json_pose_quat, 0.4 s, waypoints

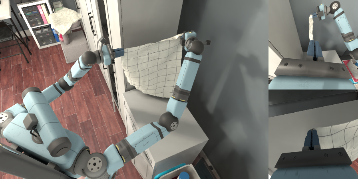R 830 -455 1451, 82 48 -31, -23 -22 -95, 2. L 576 -179 1446, 66 -75 -5, -74 -65 -19, 2. Camera -128 -565 2162, 55 25 -79, 40 -92 -1
{"right": {"position": [0.830, -0.455, 1.451], "rotation": [0.499, -0.715, 0.377, -0.312], "gripper": 0.002}, "left": {"position": [0.576, -0.179, 1.446], "rotation": [0.222, 0.630, -0.356, 0.654], "gripper": 0.002}}

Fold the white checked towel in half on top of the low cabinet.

{"right": {"position": [0.855, -0.433, 1.507], "rotation": [0.501, -0.711, 0.378, -0.317], "gripper": 0.000}, "left": {"position": [0.590, -0.164, 1.501], "rotation": [0.265, 0.659, -0.290, 0.642], "gripper": 0.000}}
